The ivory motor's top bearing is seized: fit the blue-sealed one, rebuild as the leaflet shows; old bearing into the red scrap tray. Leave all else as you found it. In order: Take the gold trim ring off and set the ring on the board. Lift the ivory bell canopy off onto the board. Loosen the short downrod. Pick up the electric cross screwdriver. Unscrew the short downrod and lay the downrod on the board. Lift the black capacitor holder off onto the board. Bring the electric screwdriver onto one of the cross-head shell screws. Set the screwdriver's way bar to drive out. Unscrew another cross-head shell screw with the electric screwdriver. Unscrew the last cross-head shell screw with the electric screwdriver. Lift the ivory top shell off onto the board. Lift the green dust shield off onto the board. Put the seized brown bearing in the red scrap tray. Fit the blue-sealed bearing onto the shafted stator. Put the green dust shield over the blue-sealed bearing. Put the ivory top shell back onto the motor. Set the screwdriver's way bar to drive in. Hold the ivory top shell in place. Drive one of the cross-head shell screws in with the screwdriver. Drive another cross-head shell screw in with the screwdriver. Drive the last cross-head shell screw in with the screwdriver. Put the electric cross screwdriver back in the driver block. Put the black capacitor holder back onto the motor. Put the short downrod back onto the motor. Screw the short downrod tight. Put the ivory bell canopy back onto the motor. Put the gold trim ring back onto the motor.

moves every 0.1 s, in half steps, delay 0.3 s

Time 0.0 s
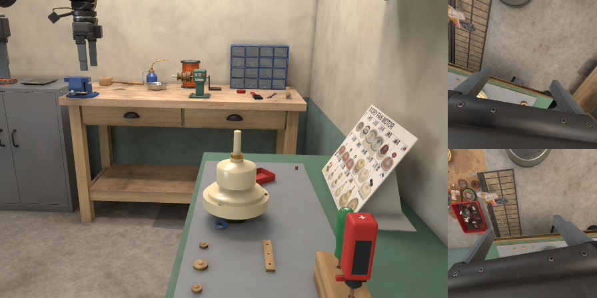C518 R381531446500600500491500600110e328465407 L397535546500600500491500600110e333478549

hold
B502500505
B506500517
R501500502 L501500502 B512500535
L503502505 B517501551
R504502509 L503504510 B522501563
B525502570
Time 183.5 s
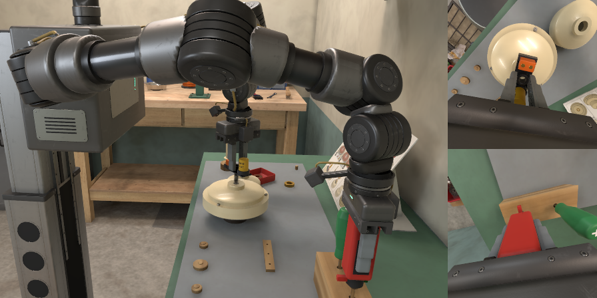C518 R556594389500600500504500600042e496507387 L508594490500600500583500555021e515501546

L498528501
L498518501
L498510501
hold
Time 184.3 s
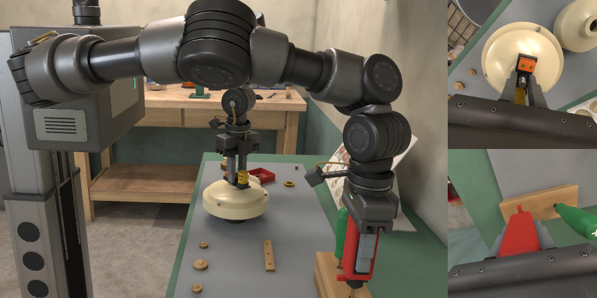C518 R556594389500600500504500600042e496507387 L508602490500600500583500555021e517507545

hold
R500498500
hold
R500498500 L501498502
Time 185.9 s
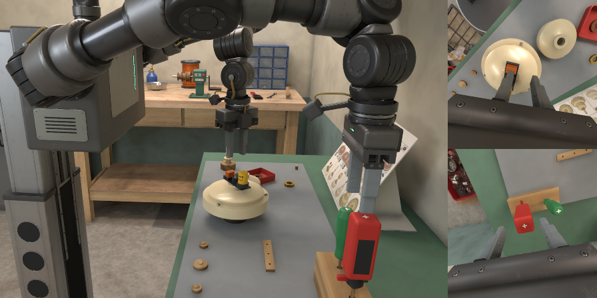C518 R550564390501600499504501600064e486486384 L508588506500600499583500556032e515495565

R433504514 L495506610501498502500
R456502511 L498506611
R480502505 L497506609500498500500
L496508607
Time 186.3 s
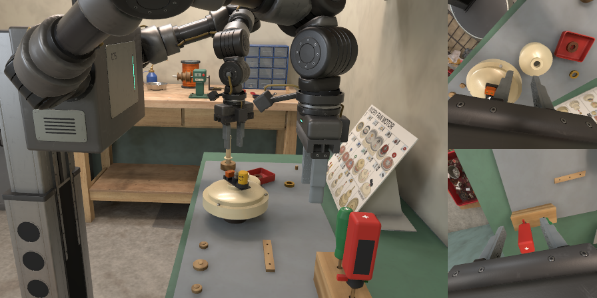C518 R530564394501600499504501600064e473483371 L506589528500600500582500557035e512496587

L496506607e447510605
L494506608502498499500e439506602
L494506608e430496593
R498500501 L495506606500498500500e425502587
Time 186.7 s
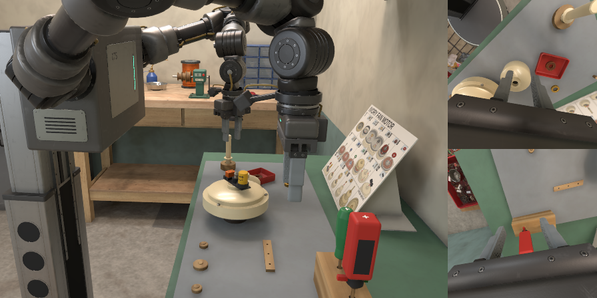C518 R527565395501600499504501600064e472483369 L506590548500600499581500558035e506499604

L496504598
L497504587501498502500
L498504564
L498502541
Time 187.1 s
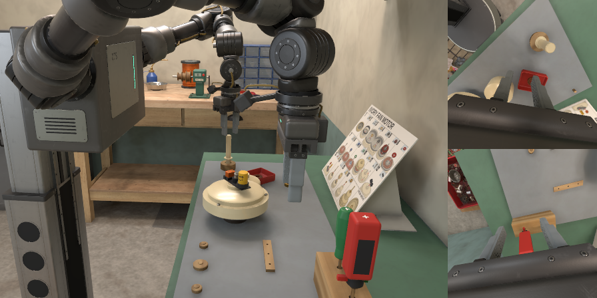C518 R527565395500600500504500600064e472484370 L505591570501600500581500559035e492499625

L497500517
L500500504
hold
hold
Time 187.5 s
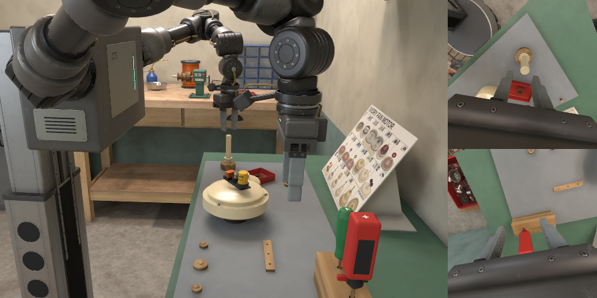C518 R527565395500600500504500600064e472483369 L504592584500600499580501559035e481503636

hold
hold
L498510501
L501522502
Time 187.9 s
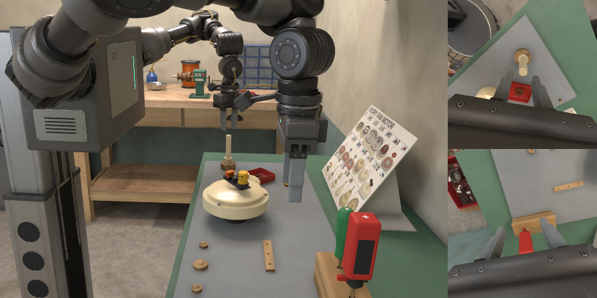C518 R527565395500600500504500600064e472483369 L504592584500600500580500560035e481503636

L501542502
L501560502
L501566502e517534494
L501560502e516528492
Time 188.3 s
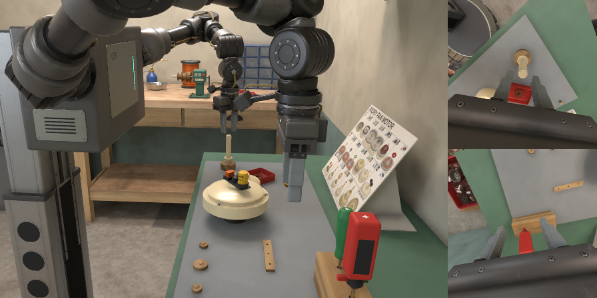C518 R527565394500600500504500600064e472483370 L504597585500600500580500560035e482506636

L500544500
L497528499
L497512499
hold
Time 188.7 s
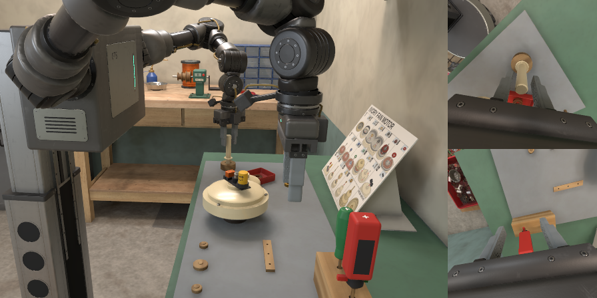C518 R527565395500600500504500600064e472483369 L504608585499600500580500560035e485511635

hold
L500500500500500500474
hold
hold
hold
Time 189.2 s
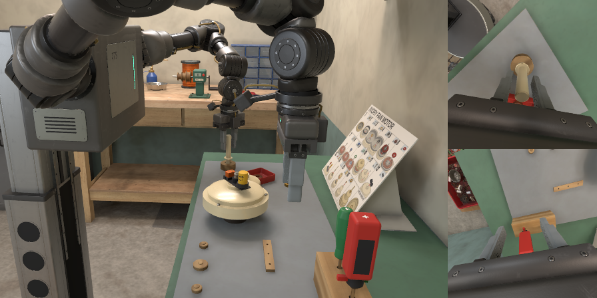C518 R527565395500600500504500600064e472483369 L504610585500600500580500560035e485513635

hold
hold
hold
hold
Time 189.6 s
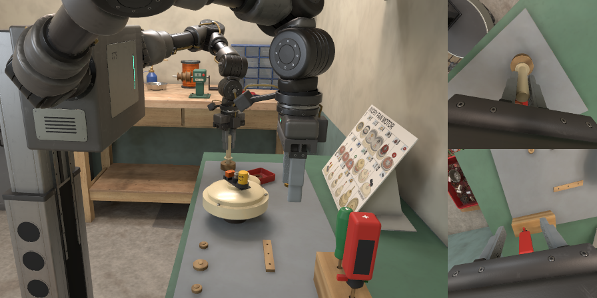C518 R527565395500600500504500600064e472483369 L504610585500600500580500560018e485513635

L500486500
L500470500
L500442500
L500420496
L501412479500498500500
L501422457500496500500e514442470
L503442431e540444446
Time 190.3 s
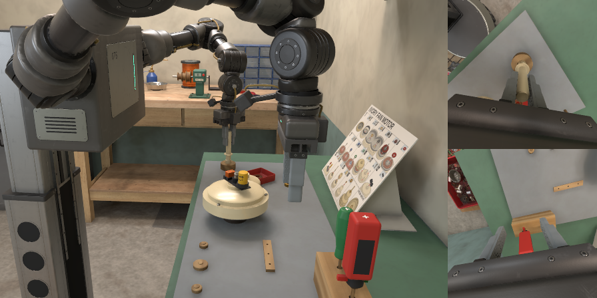C518 R527565395500600500504500600064e472483369 L504605585500600500580500560018e484510636

L505458412500496500500e554450430
L503468400500494500500e562456415
L504468393500494500500e561456404
L503468391500496500500e557458400
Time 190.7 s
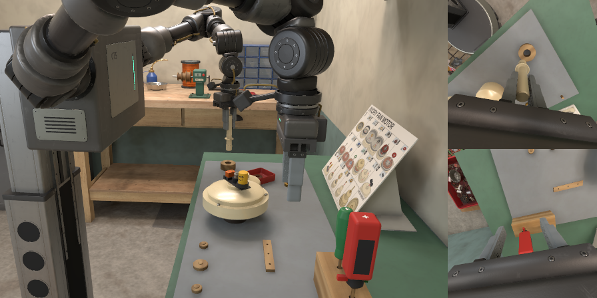C518 R526565395500600499504501600064e472483370 L505589577500600500579500561018e486499631

L503466391498494501500e546460401
L502466389498494501500
L503468391500494500500
L504468393500494500500
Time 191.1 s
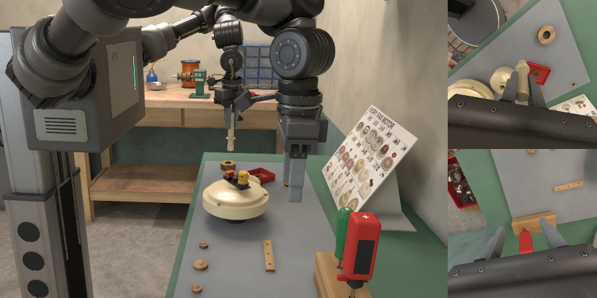C518 R527565395500600499504500600064e472484370 L506583556500600501577499564018e498490612

L505466390
L505466390497494499500e511472398
L503468391497494499500e503472400
L504468393499494498500
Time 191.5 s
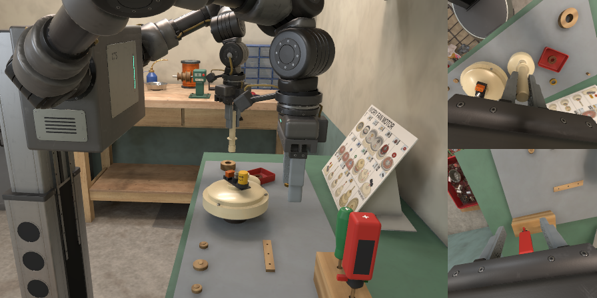C518 R527565395500600499504500600064e472483370 L506576534500600501574500567018e506483590

L502468394500496500500
L502468398500494500500
L504472411
L503480434499496498500
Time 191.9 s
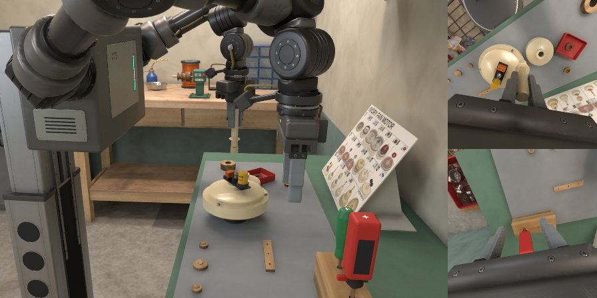C518 R527565395500600499504500600064e472484370 L507570511500600500571500570018e507478569

L502488459
L500494482
L500496496498500501500
hold
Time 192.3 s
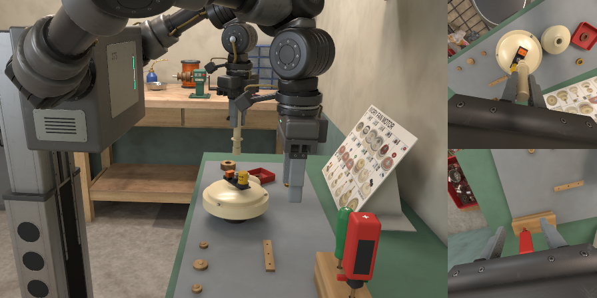C518 R527565394500600500504500600064e472483370 L508564492500600501569499573018e506476552

hold
L500508500
L500520500e503506496
L499536503
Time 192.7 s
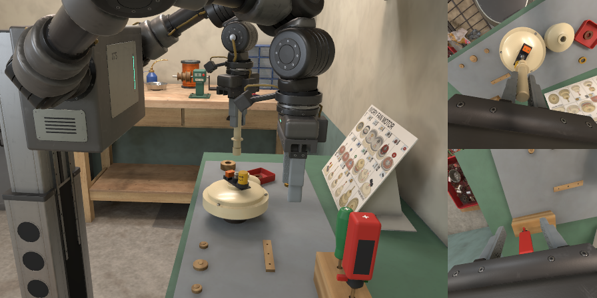C518 R527565395500600500504500600064e472483370 L508563490500600500568500573018e505476550

L500546504
L499546503
L501536502
L500526500
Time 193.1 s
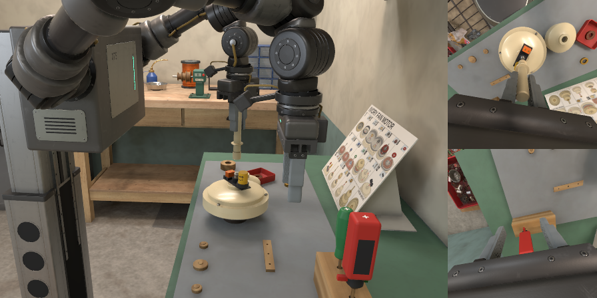C518 R527565394500600500504500600064e472484370 L508567490500600500568500573018e506477549

L497520499
L497516499
L500514500
L501508502
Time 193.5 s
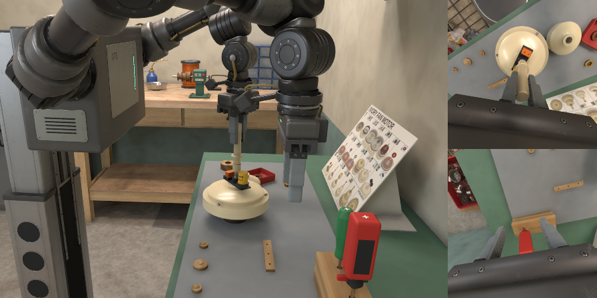C518 R527565395500600500504500600064e472483370 L508575490500600500568500573018e509483548

hold
hold
L500502500500546500500
L500502500500592500500e492484493
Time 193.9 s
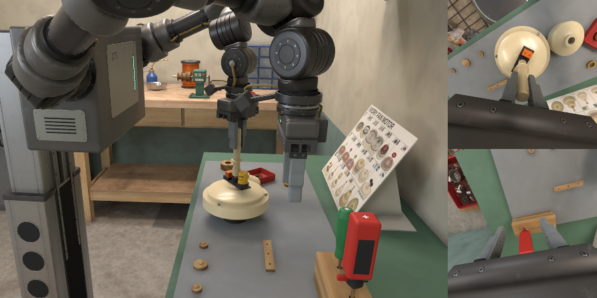C518 R527565394500600500504500600064e472483370 L508578490500600500569500573018e510485548

L500502500500616500500
L498502501500618500500
L498502501500618500500e487482493
L501502502500618500500
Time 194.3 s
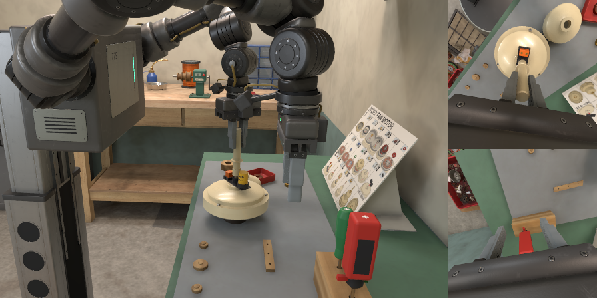C518 R527565395500600500504500600064e472483370 L508578490500600500592500540018e509484547

L500502500500618500500
L498502501500620500500e488482490
L498502501500620500500
L498502501500618500500
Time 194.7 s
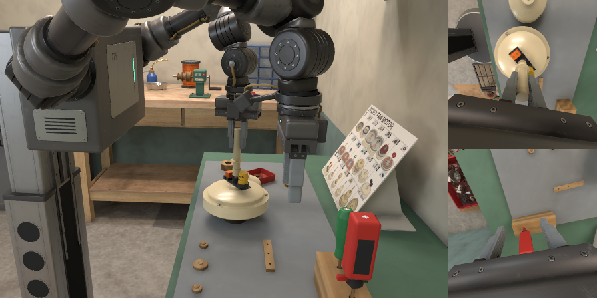C518 R527565394500600500504500600064e472484369 L508578490500600500591500459018e507480546

L498502501500618500500e486482489
L499502503500616500500
L499502503500618500500
L500502500500618500500e484482486
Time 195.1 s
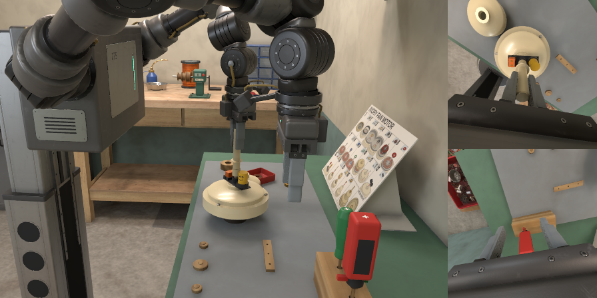C518 R527565394500600500504500600064e472483370 L508578490500600500530500404018e505476545

L500502500503618501500
L500502500502618499500
L499502503500620500500
L499502503500618500500e484484486
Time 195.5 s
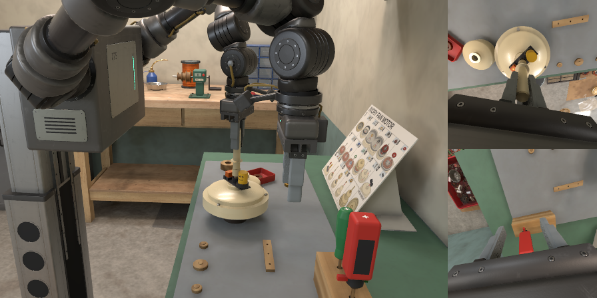C518 R527565395500600500504500600064e472483370 L508578490500600499450500413018e502472543

L499502503500616500500
L500502500502618499500e492494488
L500502500502618499500
L501502502503618501500
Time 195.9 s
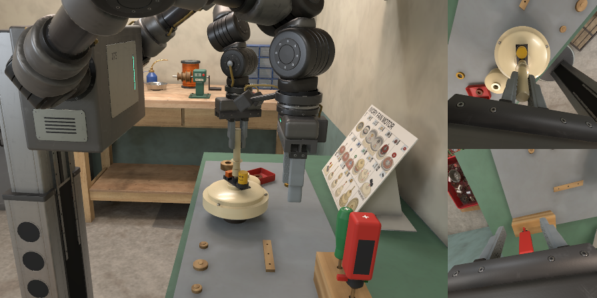C518 R527565395500600500504500600064e472483369 L508578490500600499402500479018e499469540

L501502502500618500500e504504503
L499502503500618500500
L501502502500618500500e501502497
L501502502500610500500e504506500
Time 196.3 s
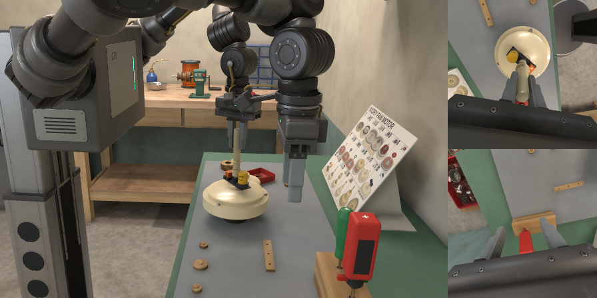C518 R527565394500600500504500600064e472483369 L508578490500600500419500559018e497467539

L500502500502572499500
hold
hold
hold
